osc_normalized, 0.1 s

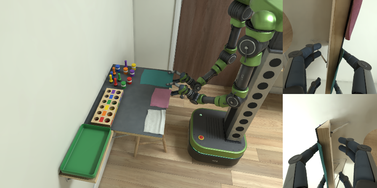R 496 -69 -23, 100 0 0, 0 0 -100, 45, tips 0 -32 146, 12 30 147, -12 30 146. L 496 76 -24, 100 0 0, 0 0 100, 45, tips 0 32 145, 12 -30 147, -12 -30 147. Base. Camera 466 1283 1045, 14 -71 -69, -98 -19 0

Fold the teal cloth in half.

[-0.008, -0.001, -0.001, 0.000, 0.000, 0.000, 0.52, 0.000, 0.000, 0.000, 0.000, 0.000, 0.000, 0.000, 0.000, 0.000, -0.013, -0.001, 0.003, 0.000, 0.000, 0.000, 0.51, 0.000, 0.000, 0.000, 0.000, 0.000, 0.000, 0.000, 0.000, 0.000, 0.000, 0.000, 0.000]
